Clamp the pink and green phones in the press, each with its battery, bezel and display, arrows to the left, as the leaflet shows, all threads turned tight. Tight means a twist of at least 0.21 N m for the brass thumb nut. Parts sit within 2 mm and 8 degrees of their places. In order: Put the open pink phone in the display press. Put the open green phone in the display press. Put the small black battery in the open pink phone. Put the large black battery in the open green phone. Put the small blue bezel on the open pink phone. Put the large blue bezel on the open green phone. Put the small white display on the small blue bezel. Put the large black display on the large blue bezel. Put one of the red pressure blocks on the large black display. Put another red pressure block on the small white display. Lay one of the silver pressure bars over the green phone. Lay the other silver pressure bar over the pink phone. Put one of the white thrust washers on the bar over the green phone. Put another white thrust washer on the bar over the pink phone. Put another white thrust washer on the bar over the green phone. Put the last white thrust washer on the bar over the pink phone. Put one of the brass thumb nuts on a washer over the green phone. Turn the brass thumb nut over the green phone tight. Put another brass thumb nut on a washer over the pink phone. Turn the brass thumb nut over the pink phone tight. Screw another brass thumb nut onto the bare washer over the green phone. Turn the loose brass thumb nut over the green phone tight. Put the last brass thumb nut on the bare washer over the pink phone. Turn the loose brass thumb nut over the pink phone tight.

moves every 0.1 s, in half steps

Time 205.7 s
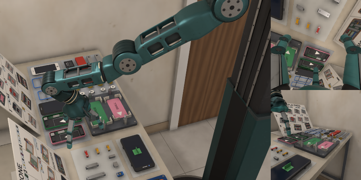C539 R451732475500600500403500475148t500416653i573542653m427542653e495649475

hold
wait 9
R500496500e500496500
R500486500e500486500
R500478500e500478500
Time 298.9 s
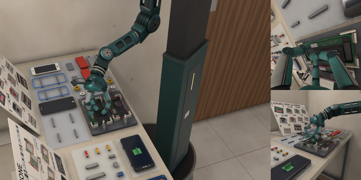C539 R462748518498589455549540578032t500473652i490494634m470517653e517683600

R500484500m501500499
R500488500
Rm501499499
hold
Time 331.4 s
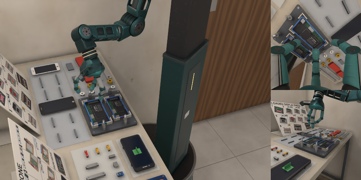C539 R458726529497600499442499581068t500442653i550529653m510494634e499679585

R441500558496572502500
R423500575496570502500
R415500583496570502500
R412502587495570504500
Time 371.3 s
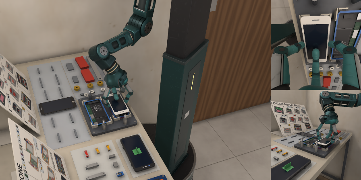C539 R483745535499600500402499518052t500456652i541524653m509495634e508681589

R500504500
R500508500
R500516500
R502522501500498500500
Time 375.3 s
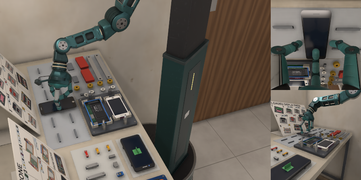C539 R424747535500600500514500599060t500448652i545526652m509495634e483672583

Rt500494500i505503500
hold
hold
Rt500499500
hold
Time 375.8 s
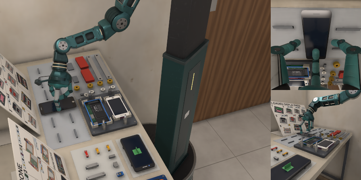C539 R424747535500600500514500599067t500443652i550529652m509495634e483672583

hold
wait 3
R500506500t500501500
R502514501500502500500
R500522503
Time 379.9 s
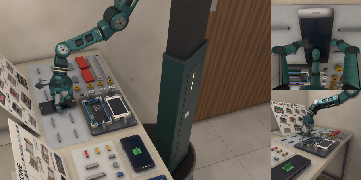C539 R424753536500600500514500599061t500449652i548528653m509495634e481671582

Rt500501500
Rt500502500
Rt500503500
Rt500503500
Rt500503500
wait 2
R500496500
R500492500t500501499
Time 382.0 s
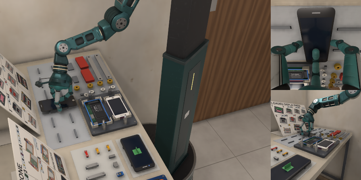C539 R424750536500600500514500599061t500450652i548527653m509495634e482672583

hold
hold
hold
R500494500
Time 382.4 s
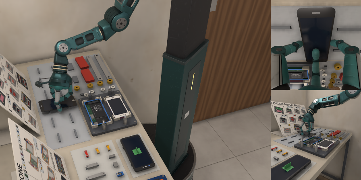C539 R424750536500600500514500599061t500450652i548527653m509495634e482672583

R500488500
R500478500
R502470501500498500500
R504472498500492500500
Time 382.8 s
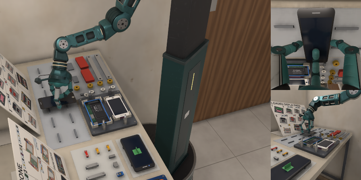C539 R425745536500600500513500599061t500450652i548527653m509495634e484673583

R508482496500486500500
R512492491500478500500
R517498488500470500500
R518498486500462500500
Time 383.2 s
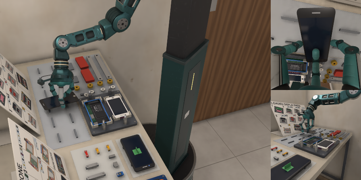C539 R428744534500600500495500600061t500450652i548527653m509495634e484673583

R521498486500460500500
R521500486500458500500
R522500487501458498500
R521498486500458497500
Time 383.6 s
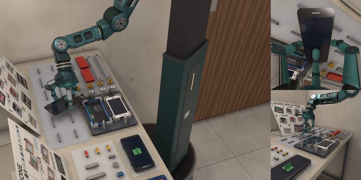C539 R432743531500600500464500593061t500450652i548527653m509495634e481671580

R521500486498458499500
R521500486500460500500
R524500485500460500500
R525500486500458500500
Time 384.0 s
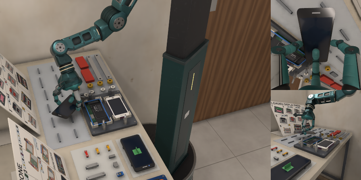C539 R437744527500600500437500578061t500450652i548527653m509495634e479668577

R527498488500458500500
R532498491501458498500
R538500496501458498500
R547500500500460500500
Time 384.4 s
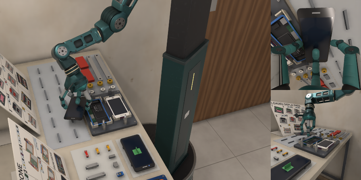C539 R444744526500600500416500555061t500450652i548527653m509495634e480667573

R556500502500460500500
R559500504500460500500
R556498505500460500500
R548500506501466498500
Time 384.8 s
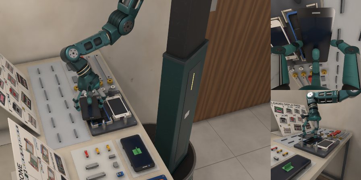C539 R456743527499600500404499528061t500450652i548527653m509495634e487672574

R538500503501474498500
R526500502501482498500
R514500501500490500500
hold
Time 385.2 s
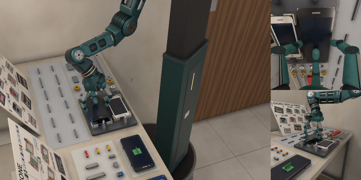C539 R461744527500600500401500516061t500450652i548527653m509495634e491673575

hold
hold
hold
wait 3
R500504500
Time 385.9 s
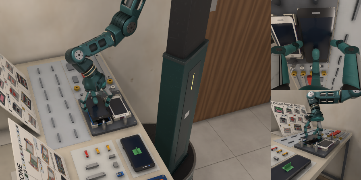C539 R461744527500600500401500517061t500450652i548527653m509495634e491673575

R500510500
R500518500
R500524500
R500520500
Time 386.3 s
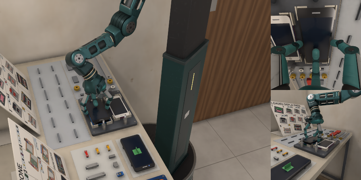C539 R461748527500600500401500517061t500450652i548527653m509495634e490673574

R500514500
hold
R499502502
hold
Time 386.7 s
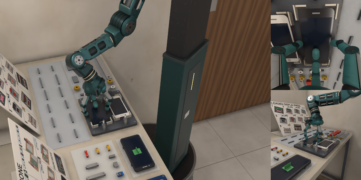C539 R461749527500600500401500517061t500450652i548527653m509495634e489672574

R500500500
hold
Rt500494500i503502500
Ri504502500
Rt500494500i504502500
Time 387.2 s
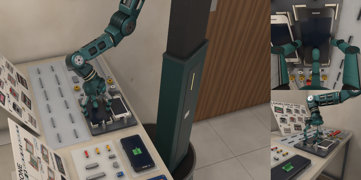C539 R461749527500600500401500517066t500445652i550529653m509495634e489672574

Ri501501499
hold
Rt500499501i499499500
Ri499500500
hold
Rt500501500
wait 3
R500488500
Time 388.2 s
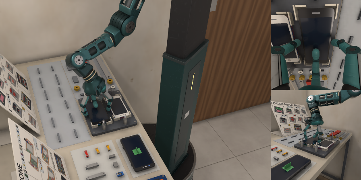C539 R461749527500600500401500517067t500443653i550529653m509495634e489672574

R500472500
R498448496499500502500
R492432491495502504500
R486444485492498507500
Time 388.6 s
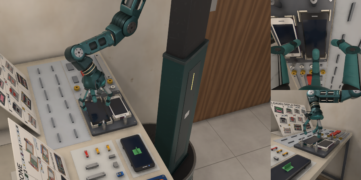C539 R460739526498600498401499517067t500443653i550529653m509495634e491673575

R482470477493490510500
R477490468492472514500
R472502464488452519500
R471506466490436523500
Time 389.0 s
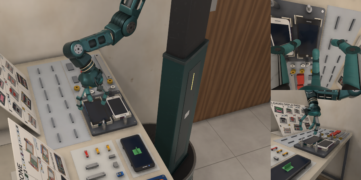C539 R455735520490599490401489498067t500443653i550529653m509495634e490672572

R476506469494428525500
R479504474498422523500
R484504481502416524500
R492502487506414522500
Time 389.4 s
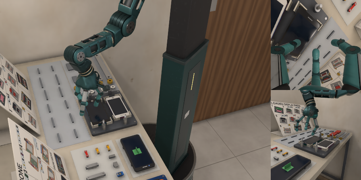C539 R450737514481596479421473445067t500443653i550529653m509495634e489669566

R499502494511414518500
R504498501515412514500
R509496512519412512500
R510494533523416510500
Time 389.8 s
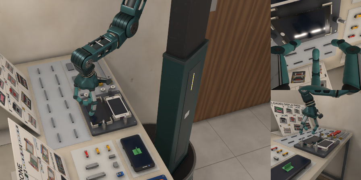C539 R451736514486596477474474407067t500443653i550529653m509495634e492669564

R508494559525420506500
R502492604527426500500
R499492644530432497500
R499494664526438492500t500499500
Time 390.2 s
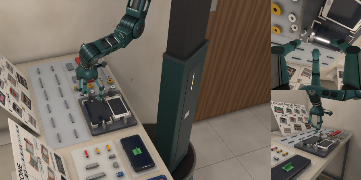C539 R451735535494599491529493405067t500443653i550529653m509495634e500677576

R497496663520440490500
R485498649512438494500
R472500634506436499500
R465506624503448502500
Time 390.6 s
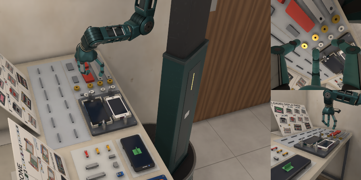C539 R448734567501600499569499427067t500442653i550529653m509495634e511682596

R465516616502468501500
R471540591502486501500
R480560560
R491556528499500502500
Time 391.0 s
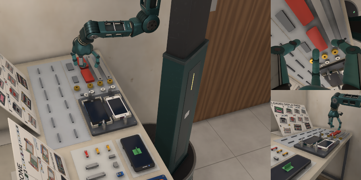C539 R442742587501600500579500438068t500442653i550529653m509495634e517683601

R498538509499500502500
R500518500
R501506498
hold
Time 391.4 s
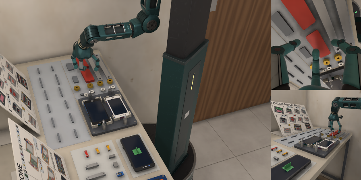C539 R442747588500600500579500439068t500442653i550529653m509495634e517683601

hold
Rt500508500i492495500m494503507
Rt500514500i489493500m488507511
Rt500512500m487507510
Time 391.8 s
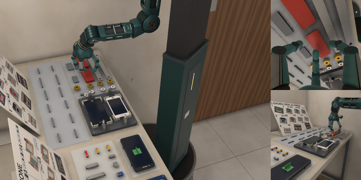C539 R442747588500600500579500439049t500452653i542524653m502499642e517683601

Rm488507508
Rm489507506
Rm489506505
Rm490506503
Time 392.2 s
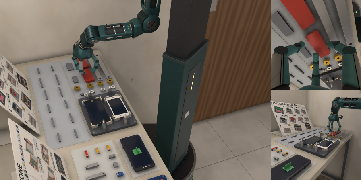C539 R442747588500600500579500438052t500455653i539523653m488507649e517683601

Rm490506503
Rm490506502
Rm490506502
Rm490506501
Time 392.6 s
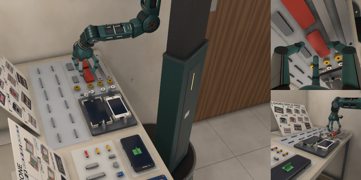C539 R442747588500600500579500438061t500455653i539523653m477514652e517683601

Rm490506501
Rm491505500
Rm489506500
hold
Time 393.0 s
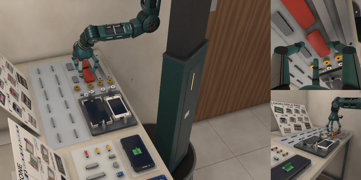C539 R442747588500600500579500438070t500455653i539523653m465520653e517683601

hold
hold
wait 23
R503506500500498500500
R504512498500494500500
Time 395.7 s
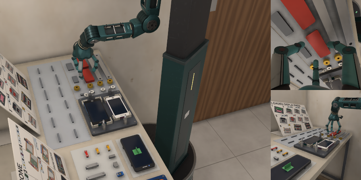C539 R442747588500600500579500439073t500455653i539523653m462522652e517683602

R503520500
R500524500
R498518499
R497510498
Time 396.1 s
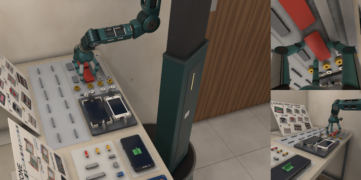C539 R443751588500600500580500441073t500455653i539523653m462522652e517683602

R494506498
R496506499
hold
hold
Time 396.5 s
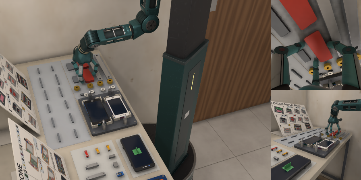C539 R442753588500600500580500441073t500455653i539523653m462522652e516683601

hold
Ri495497500
hold
hold
Ri495497500
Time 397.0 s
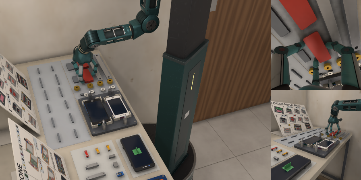C539 R442753588500600500580500441070t500455653i535520653m462522652e516683601

Ri495497500
Ri495497500
Ri495497500
Ri495497499
Ri494496499
Ri493496498m501499500
hold
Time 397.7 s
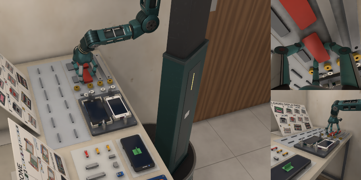C539 R442753588500600500580500441066t500455653i530517653m461522653e516683601

Rt500501499m502499500
R500498500t500502499
R500488500
R501476498
R502450491
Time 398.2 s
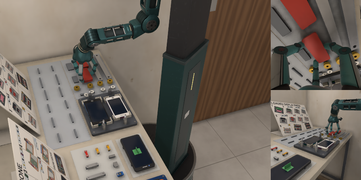C539 R442750588500600500580500441066t500456652i530517653m461522653e517683601

R506426479
R513416450
R523420417
R531440393
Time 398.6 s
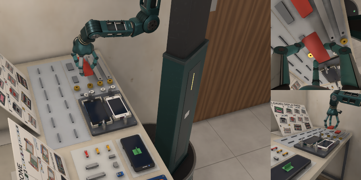C539 R445734578499600500580500441066t500456652i530517653m461522653e516683600

R535464381501502498500
R534484378
R534496375498502499500
R534506375
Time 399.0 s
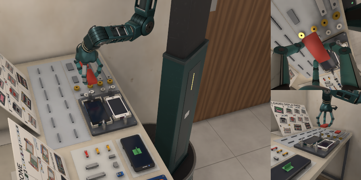C539 R452729552499600501580501440066t500456652i530517653m461522653e509682591

R534514378498502499500
R533534382
R532554391
R523552420498502499500
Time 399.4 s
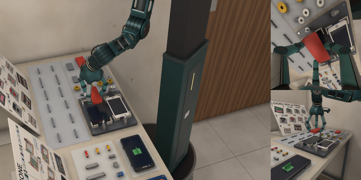C539 R459736527500600501579501439066t500456652i530517653m461522653e505677574

R514540451
R506520479
hold
hold
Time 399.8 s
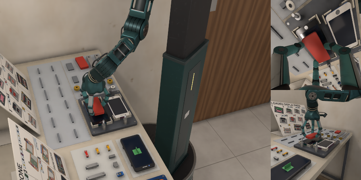C539 R461741521500600500579500438066t500456652i530517653m461522653e503674568

R502500501
hold
hold
hold
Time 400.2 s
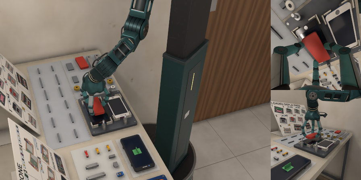C539 R461742521500600500579500438066t500456652i530517653m461522653e503674569

hold
R498504499
R500510497
R501518496
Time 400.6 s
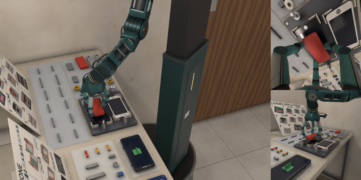C539 R461743520500600500579500438066t500456652i530517653m461522653e503674568

R501522498500498500500
R500520500
R500514500
hold
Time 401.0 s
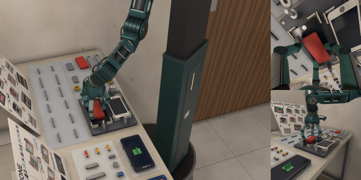C539 R461747520500600500579500439066t500456652i530517653m461522653e503674567

hold
Rt500495500i504503500m496502500
Rt500491500m494503500
Rt500490500m494504500
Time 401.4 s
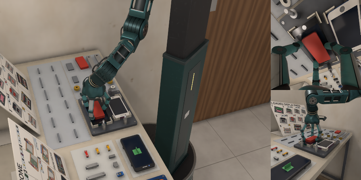C539 R461747520500600500579500439075t500449652i533519653m458524653e503674567

Rt500497500i505503500
Rt500503500i505503500m501500500
Rt500505500i506503500
Ri504502501
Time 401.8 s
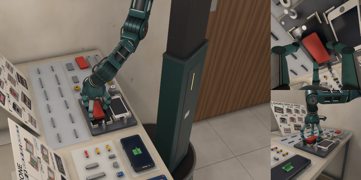C539 R461747520500600500579500439078t500450652i538522653m457525653e503674567

Ri502501501
Ri498499501m501499500
R500502500i497498501
Ri496498500
Ri495497500
R497500500
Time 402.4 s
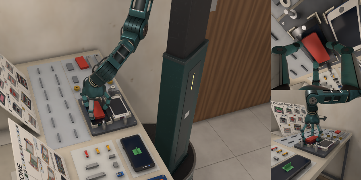C539 R462747520500600500579500439076t500451652i536521653m458524653e503674567

R497486500i496498500
R499470502
R499454504m499500500
R498450516t500499501
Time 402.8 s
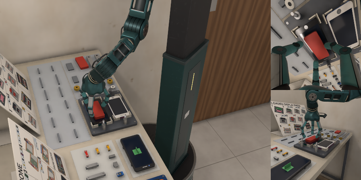C539 R461741520500600500579500439073t500451652i532518653m458524653e503674569

R488466546
R477488578t500499500
R470500600
R466500612
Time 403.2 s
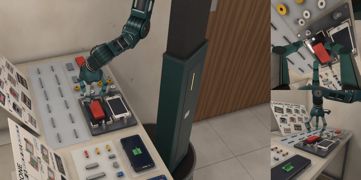C539 R457737535500600500579500439074t500450652i532518653m457525653e506679580

R465500616
R467500618
R468500616
R466500615
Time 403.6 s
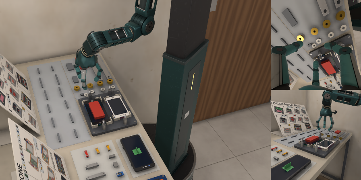C539 R449736560500600499579499439074t500450652i532518653m457525653e511682595

R465502616
R465502616502498501500
R465500616
R463500615
